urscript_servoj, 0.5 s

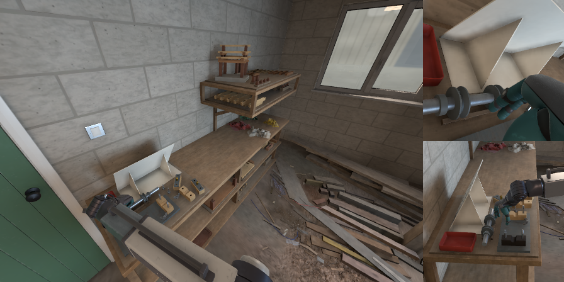R joints -23 86 118 -35 -70 69, 696 170 942, 0 -2 -100, 78 -63 1, 66, tips 15 7 122, 24 88 123, 6 88 123, -9 31 78, -18 32 70. Torso joints 683. Base. Camera 24 116 1684, 66 -53 -53, -62 -78 0
servoj([-0.3978, 1.5011, 0.118, -0.6162, -1.2289, 1.2076])
rq_move(73)
set_thumb([0.015, 0.007, 0.122])
set_index([0.024, 0.088, 0.123])
set_middle([0.006, 0.088, 0.123])
set_ring([-0.009, 0.031, 0.078])
set_little([-0.018, 0.032, 0.070])
set_torso([0.683])
set_base([0.000, 0.000, 0.0000])

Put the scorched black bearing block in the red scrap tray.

servoj([-0.4826, 1.4941, 0.132, -0.6508, -1.4947, 1.5871])
rq_move(72)
set_ring([-0.008, 0.031, 0.077])
set_little([-0.018, 0.033, 0.070])
set_base([0.000, 0.000, -0.0002])
